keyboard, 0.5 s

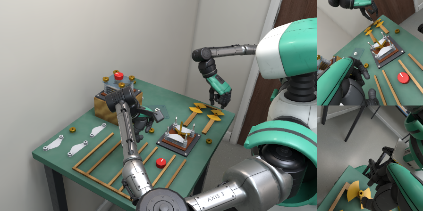R 295 648 968, -1 100 0, 87 1 -49, 15, tips 15 26 124, 15 68 125, 6 44 74, -10 40 66, -22 40 59. L -1 608 696, 1 100 0, -46 0 -89, 13, tips 18 -27 106, 17 -67 108, 7 -43 74, -10 -40 66, -22 -39 59. Base. Camera 709, 5 57 82, 100 -8 0

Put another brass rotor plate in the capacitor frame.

R> d1 f10 s3
